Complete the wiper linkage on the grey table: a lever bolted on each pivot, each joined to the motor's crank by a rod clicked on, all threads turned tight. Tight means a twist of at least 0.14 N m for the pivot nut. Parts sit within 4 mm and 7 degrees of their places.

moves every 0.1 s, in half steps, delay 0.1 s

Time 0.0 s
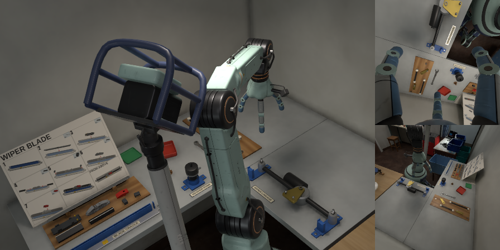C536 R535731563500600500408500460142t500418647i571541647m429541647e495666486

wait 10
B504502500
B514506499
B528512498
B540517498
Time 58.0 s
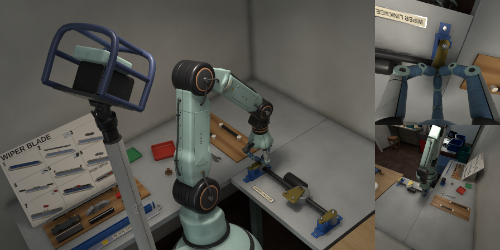C536 R534793573500600500479500598009t500488633i510506634m488507633e482671537

R500502500500604500500t500502498i495498495m506496497
R500502500500604500500t500502499i495497496
R500502500500604500500
R499502498500604500500
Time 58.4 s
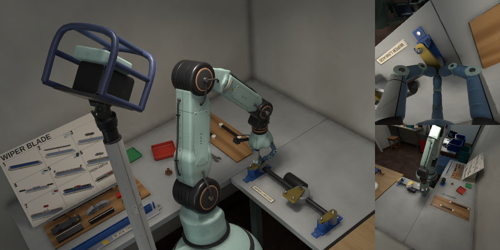C536 R534793573500600500554500584008t500488631i510506632m489506632e482671537

R499502498500604500500
R499502498501606502500
R499502498501606502500
R499502498500602500500
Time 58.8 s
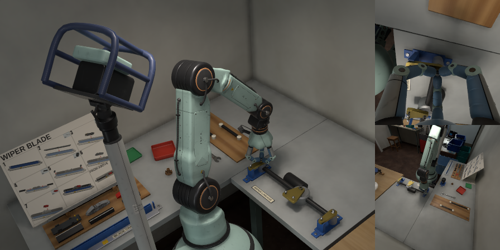C536 R534793573500600500598500520008t500488632i510506633m489506633e482671537

R499502498500604500500i493496495
R499502498500602500500
R499502498500604500500t500504498i492496494m507496496
R498502499500604500500
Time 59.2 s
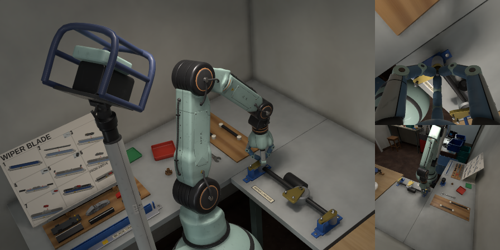C536 R534793573500600500583500445007t500488632i510505633m490506633e482671537

R498502499500604500500t500505497i491495493m508496495
R499502498500604500500
R499502498500602500500t500506496i489495491m509495493
R500502500500582500500
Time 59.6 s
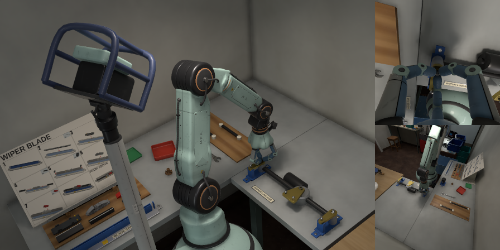C536 R534793573500600500520500402008t500488632i511505633m490506633e482671537

R500502500500558500500t500508495i487495490m510494492
R500502500500540500500i485495490m510492492
R500502500501528502500t500507496i488496492m508493494
R499502498501516502500t500502499i495499498m503497498
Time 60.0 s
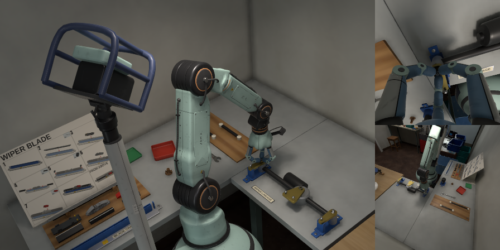C536 R534793573500600500472500404009t500487632i513503633m491508633e482671537

Rt500499500i500501500m499500500
Rt500497500i503502500m497501500
R500502500500500500500t500495500i505504500m495502500
Ri504503500
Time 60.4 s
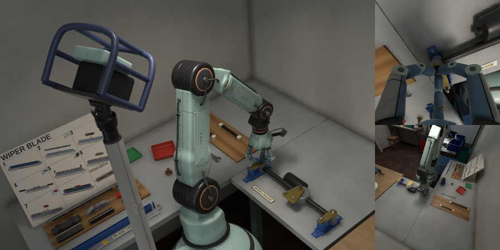C536 R534793573500600500465500406011t500486632i513504633m490508633e482671537

Ri502503500m496501500
Ri500502500
Rm498499500
R500500500500496500500i499502500
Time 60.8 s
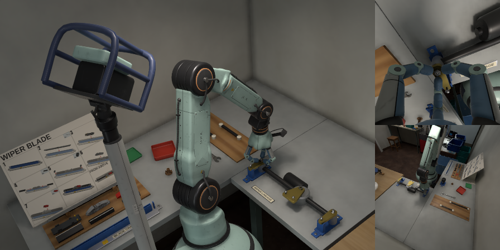C536 R534793573500600500464500407020t500482632i516508633m485510633e482671537

R500502500499474498500
R500502500499450498500
R500500500500438500500
R500500500500440500500t500505500i495497500m505497500
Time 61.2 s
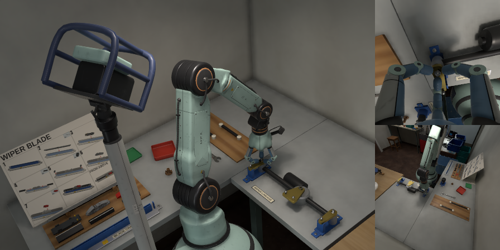C536 R534794573500600500489500401020t500482632i516509633m484509633e482671537

R500500500500462500500
Rt500505500
Rt500504500i495497499m505497499
R500500500500502500500t500504500i499499499m505497499
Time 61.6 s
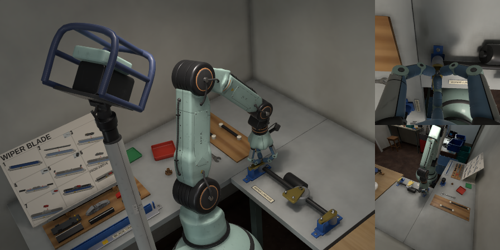C536 R534794573500600500513500401010t500487633i512507633m489507633e482671537

Rt500499500i499499499m501500500
R500502500500504500500t500504497i493496495m506497495
R500502500500512500500t500503497i494496496m504497496
R500500500500520500500t500504498m505497497
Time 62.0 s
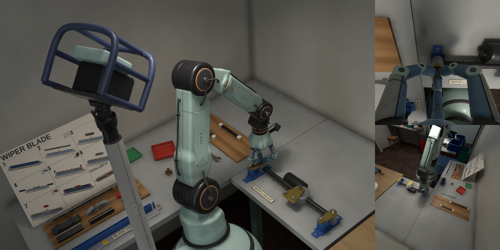C536 R534794573500600500510500400008t500488632i511506633m491506633e482671537

R500500500500524500500i494497497
R500500500500522500500t500505497i493497495m505496496
R500502500500520500500i491497495m506495495
R500502500500520500500
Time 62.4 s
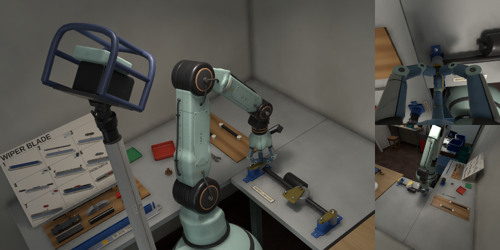C536 R534793573500600500493500400008t500487633i512506633m491507633e482671537

R500502500500518500500t500506496i490496494m507493494
R500502500500514500500t500507496i489496493
Rt500508495i488496492m508492493
Ri487496492m509491492
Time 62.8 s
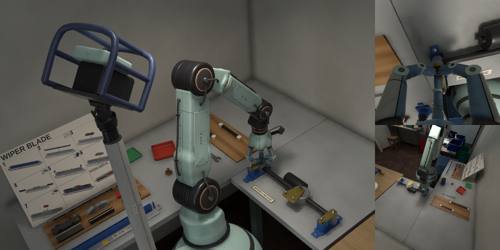C536 R534793573500600500482500402009t500487633i512505633m491507633e482671537

Rt500509494i486496491
Ri485496490m510490491
Rt500507495i488496493m508492493
Rt500502499i496499498m503497498
Rt500499500i501500500m499501500
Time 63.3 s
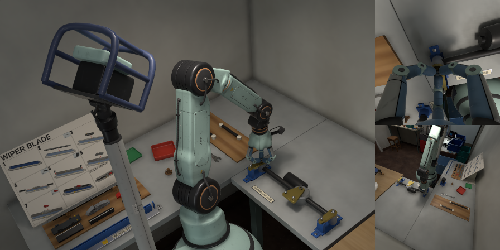C536 R534793573500600500482500402009t500487633i512505633m491507633e482671537

Rt500496500i503502500m497502500
Rt500494500i505503500m495503500
Rt500493500i505504500m492503500
Rt500497500i503503500m495501500
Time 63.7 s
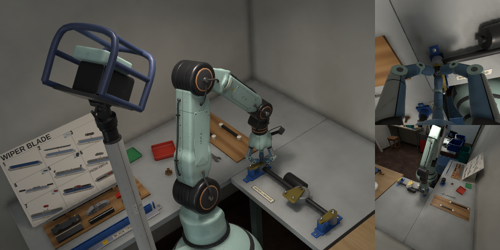C536 R534794573500600500481500402015t500484633i515506633m489509633e482671537

hold
Ri499501499
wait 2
R500498500500468500500t500501500
R500498500500440500500t500505500i496498500m504497500
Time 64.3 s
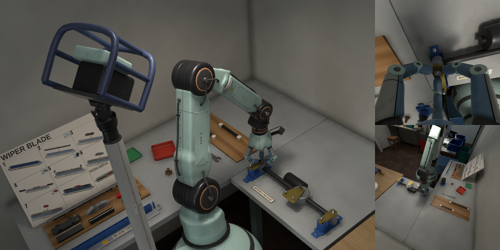C536 R534794573500600500481500402022t500481633i516509632m484510633e482671537

R500498500500458500500t500505500
R500500500500486500500t500505500i496498500m505497500
Rt500504500i496497500m505497500
R500500500t500504500i496497500m505497500
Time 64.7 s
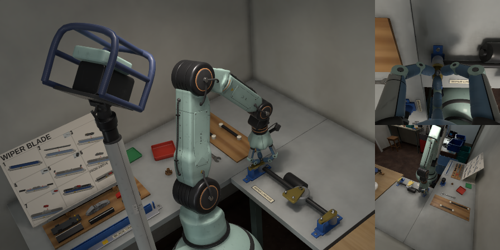C536 R534793573500600500510500401013t500486633i513508632m487507633e482671537

R500500500500502500500t500502500i496497500m505497500
R500500500500504500500t500503497i495497496m505497496
R500500500500512500500
R500502500500520500500
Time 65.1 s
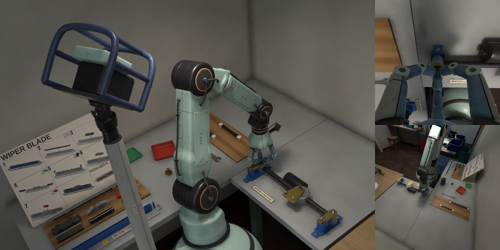C536 R534793573500600500509500400008t500488633i511506633m491505634e482671537

R500502500500522500500t500504498i495498496m505497496
R500500500500522500500t500504498i494497496
R500500500500522500500t500505497i493497495m506496495
R502502499500520500500i491497495m506495495
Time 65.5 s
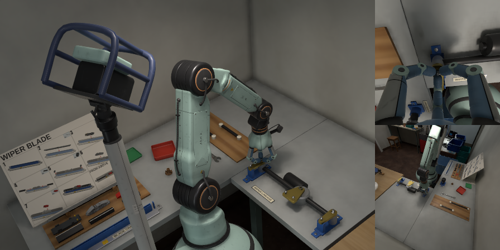C536 R534793573500600500494500400008t500487633i512506633m491506633e482671537

R502502499500516500500t500506496i490497494m507494494
R500500500500514500500t500507496m508493494
Ri489497493m508492493
Rt500508495i488497492m509491492
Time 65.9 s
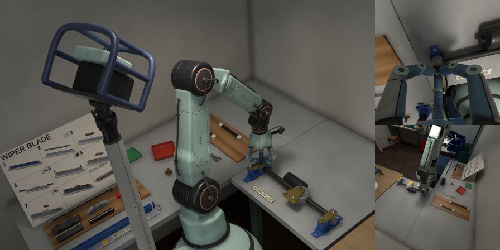C536 R534793573500600500481500402009t500487633i512505633m491507633e482671537

Ri487496491m509491491
Rt500509494i486496491m510490491
R502502499498502501500t500507496i489497493m508492493
Rt500502499i496499498m503497498
Rt500499500i501500500m499501500
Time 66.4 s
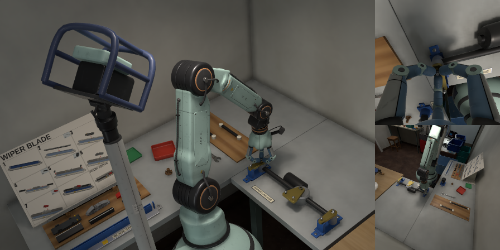C536 R534793573500600500480500402009t500487633i512505633m491507633e482671537

Rt500496500i503502500m497502500
Rt500494500i505503500m495503500
Rt500494500i504503500m493503500
Rt500497500i502503500
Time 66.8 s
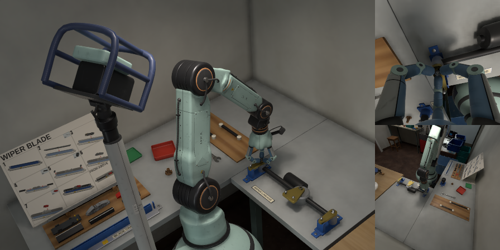C536 R534793573500600499479499402015t500484633i514506633m488508633e482671537

Rm497500500
hold
hold
R498502501502466499500t500501500m501499500
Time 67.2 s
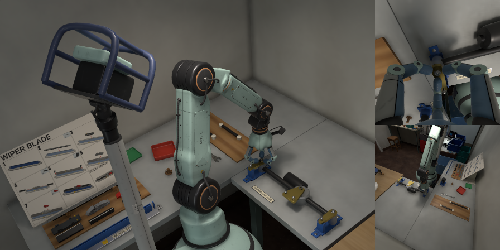C536 R534793573500600499479499402022t500481633i516509633m483510633e482671537

R500502500502440499500t500506500i496498500m505497500
R500502500500456500500
Rt500505500i496497500m505497500
R500500500t500504500i495497500m505497500
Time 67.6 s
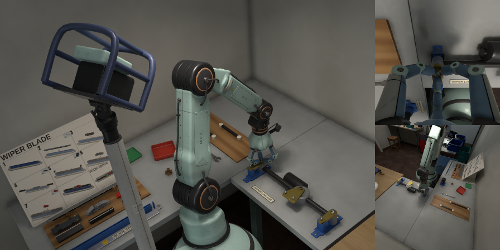C536 R534794573500600500508500400013t500486633i513508633m487507633e482671537

Rt500502500m505497500
Rt500500499i499500499m501499499
R500500500500502500500t500507494i490494491m510494491
R500502500500512500500t500515488i481489481m519489481
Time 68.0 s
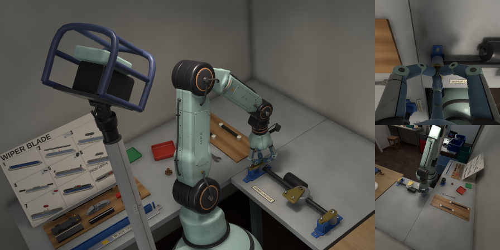C536 R534794573500600500508500400009t500487633i512507633m490506634e482671537

R500500500500520500500t500519485i476486476m524487475
R500500500500524500500i476486476m524486475
R500500500500524500500
R500500500500522500500
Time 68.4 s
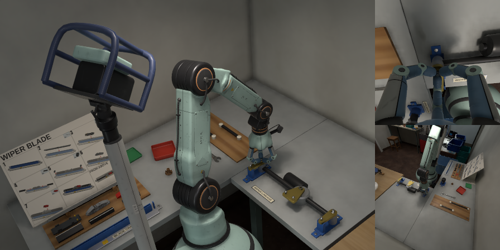C536 R534794573500600500494500400007t500488632i511506632m490505632e482671537

R500500500500520500500
R500500500500516500500
R500500500500514500500
R500500500500510500500
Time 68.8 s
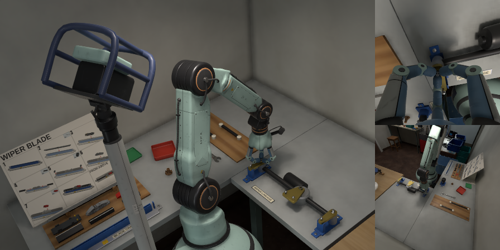C536 R534794573500600500481500402008t500488632i511506632m490506633e482671537

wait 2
Rt500515489i480489483m519489482
Rt500505497i492496495m507496495
Rt500499500i501500500m499500500
Rt500497500i503502500m497502500
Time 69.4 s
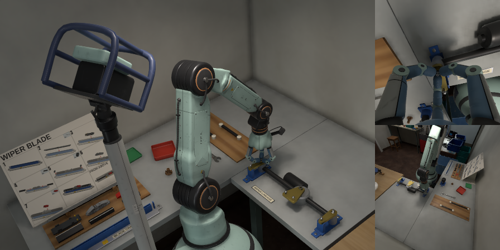C536 R534794573500600500478500402008t500488632i511506632m491506633e482671537

Rt500494500i505503500m495503500
Rt500493500i506504500m493504500
Rt500496500i503502500m495503500
hold
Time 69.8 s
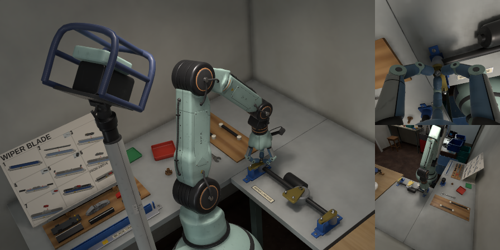C536 R534794573500600500478500403018t500482632i515509632m486508633e482671537

Rm499500500
hold
hold
R500500500500492500500t500501500i499500500m501500500
R500500500500486500500t500505500i496498500m505498500
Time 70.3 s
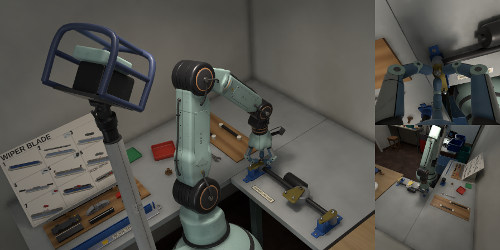C536 R534794573500600500478500402022t500481632i517509632m483509633e482671537

R500500500500490500500
Rt500504500i496498500m504497500
Rt500504500i496497500m504497500
Rt500504500i496498500m504497500
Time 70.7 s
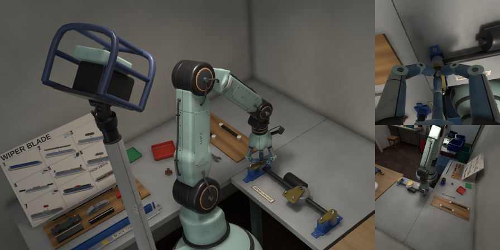C536 R534794573500600500484500401012t500486632i513507633m488507633e482671537

R500500500500502500500t500504500i496497500m505497500
R500502500500504500500t500502498i495497497m505497497
R499502498500512500500t500510492i485492487m514492487
R499502498500520500500t500513489i482490482m518490482
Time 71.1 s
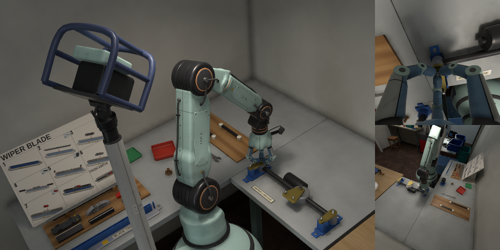C536 R534794573500600500482500402008t500488633i511506633m490505633e482671537

R500502500500522500500t500513490i482490484m517490484
R500502500500522500500t500514490
R502502499501522502500i480490483m517489483
R502502499501520502500t500515489i479490482m518488482
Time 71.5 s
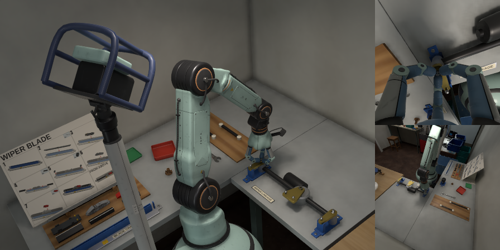C536 R534794573500600500466500406008t500488633i512505633m491506633e482671537

R502502499500518500500t500515488i478490481m518487481
R501502498500516500500
Rt500516487i477490479m519486480
hold
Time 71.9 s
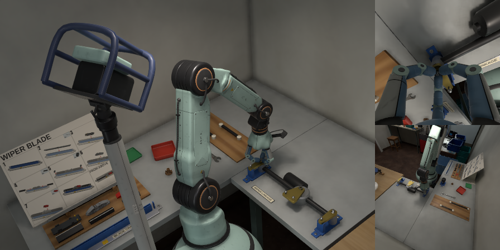C536 R534794573500600500455500410009t500487633i513505633m491507633e482671537

Rt500517486i476490478m520485478
Ri475490477
Rt500514490i480491484m516488484
Rt500505497i492497495m506495495
Rt500499500i501500500m499500500
Rt500497500i503502500m497502500
Rt500494500i505503500m495503500
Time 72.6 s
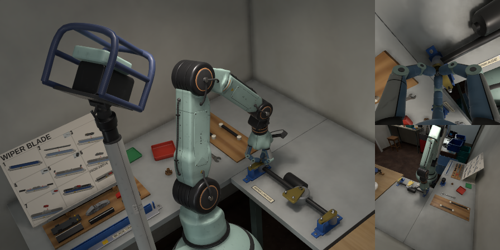C536 R534794573500600500455500411010t500487633i513504633m491507633e482671537

R500502500t500493500i505505500m492504500
Ri502503500m494502500
Rt500499500m497500500
hold
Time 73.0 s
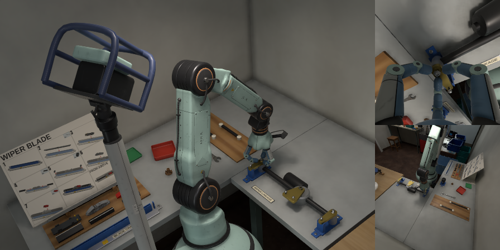C536 R534794573500600500455500411023t500480633i517509633m484510633e482671537

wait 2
R501480502
R497460505500498500500i500501500
R487450522500486500500
R479450543498472501500
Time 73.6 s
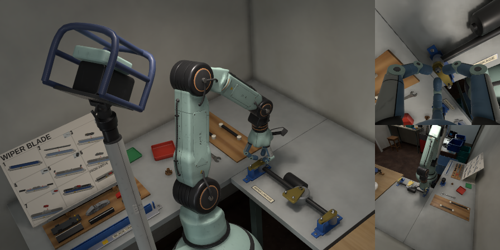C536 R534790573500600500455500410022t500481633i517509633m484510633e480670535

R470456564498450501500
R461466577500432500500
R460474581500422500500
R461482579501420502500
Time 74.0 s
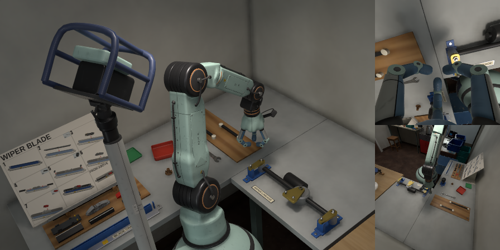C536 R528780586500600499489500401023t500481633i517510633m484510633e476670535

R464488572501422502500
R465490570502422501500
R465494570502420501500
R467496567502420501500
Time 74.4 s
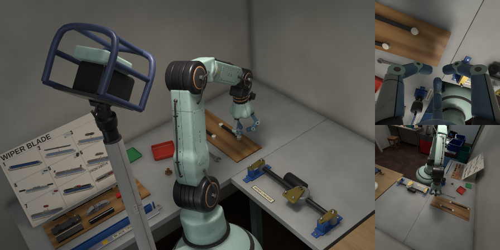C536 R520776602500600499548499412023t500481633i517510633m484510633e477672540

R468498565501422502500
R469498562501422502500
R471500562502422499500
R471502560502422499500
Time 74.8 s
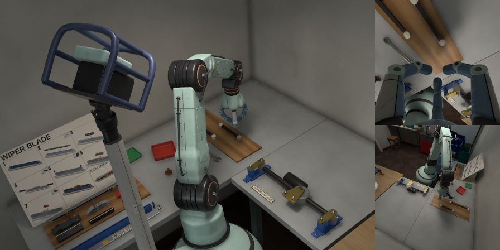C536 R512776617500600499590500456023t500481633i517510633m484510633e478675548

R469504560501420502500
R471504560501422502500
R471506560502422501500
R471506560502420501500
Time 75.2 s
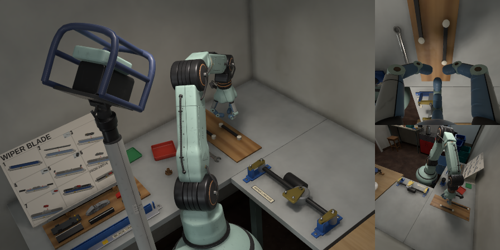C536 R506776630500600499599500514023t500481633i517510633m484510633e479680556

R469508562502420499500
R471510560502422499500
R469510562502420499500
R469512562500422500500
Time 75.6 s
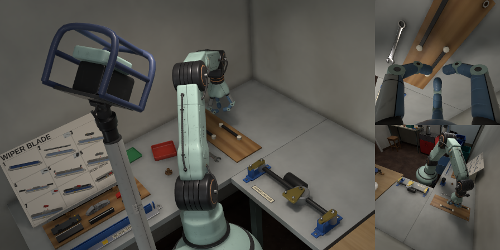C536 R500778644500600500573500569023t500481633i517510633m484510633e478687565

R468516565501420502500
R468518565502422501500
R468520565502422499500
R467526567502422499500
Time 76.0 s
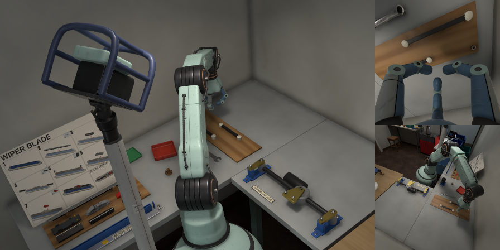C536 R493781658500600500521501598023t500481633i517510633m484510633e478697576

R466532572502422501500
R466536572502424501500
R468542565502434499500
R473542553502446499500
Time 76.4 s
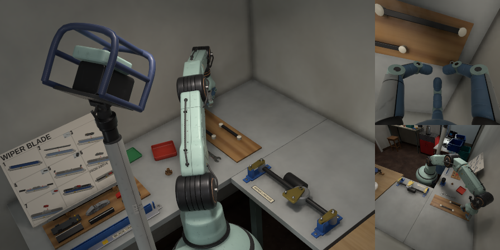C536 R485787674500600500462500593023t500481633i517510633m484510633e477715588

R481536538500460500500
R488528526500474500500
R494516514
R499504504502498501500
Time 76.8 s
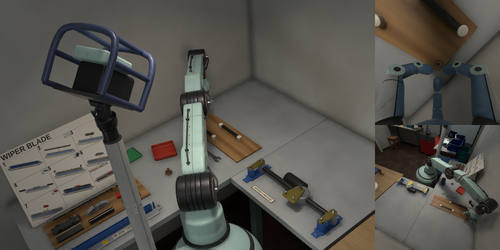C536 R481795683500600499435501576023t500481633i517510633m484510633e477738597

R500500500
hold
R500502500
R499514498499498498500
